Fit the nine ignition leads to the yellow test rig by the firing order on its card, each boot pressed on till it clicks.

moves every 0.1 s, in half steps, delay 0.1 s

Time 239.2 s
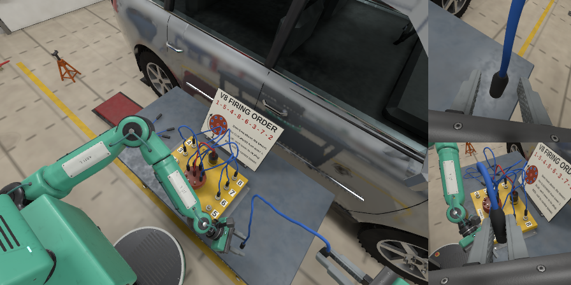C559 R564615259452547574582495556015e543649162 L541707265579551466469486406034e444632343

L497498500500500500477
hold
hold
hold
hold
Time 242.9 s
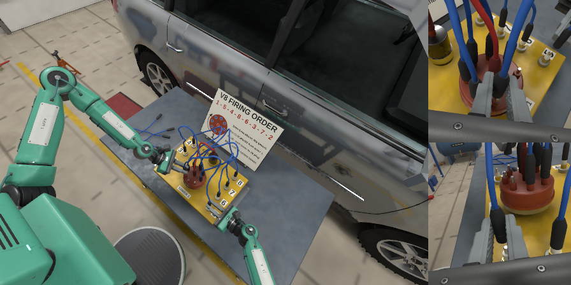C559 R505724310426523564565500576015e554672190 L480713344580558485481501402016e369626387

hold
R499506498 L498508494
R499514498 L498516491
R498518501 L499520493
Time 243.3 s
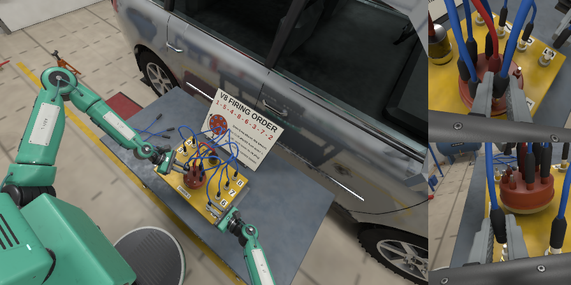C559 R505725310426523564565499576015e554672190 L480714344580558485481501402016e369627387

R498516501498500501500 L499518498
R497516500 L497516500
R497516497 L497516500
R497518497 L497520500
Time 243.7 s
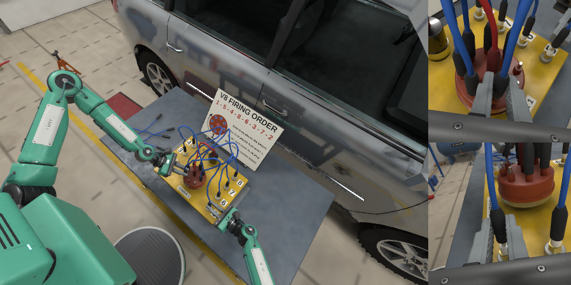C559 R505729310426523563565500576015e554674191 L480718343580558485481501402016e371631388

R499522498 L497524500
R499526498 L497530500
R499528498 L497528500
R499526498 L499526498
